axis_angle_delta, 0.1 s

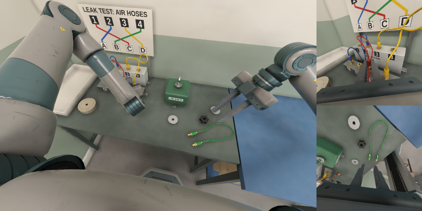R 416 -168 983, -22 43 -87, -89 -45 0, 34. L 586 311 907, 77 55 -32, 58 -81 0, 15. Camera 126 14 1395, 56 12 -82, 20 -98 0

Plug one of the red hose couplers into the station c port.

right position: 0.0 0.0 0.0
left position: 0.1 0.2 -1.7; gripper: 0.0
